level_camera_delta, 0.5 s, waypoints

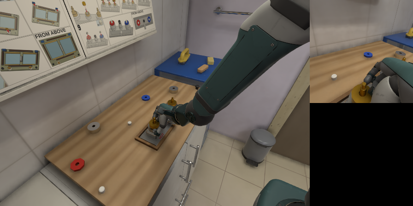R -17 439 439, -58 81 0, 0 0 100, 38, tips 12 8 108, 16 80 108, 6 43 73. Base. Camera 553, -1 61 80, 100 2 0

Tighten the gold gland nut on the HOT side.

R502504500502482478492t504507499i500498500m499501503 B500500501
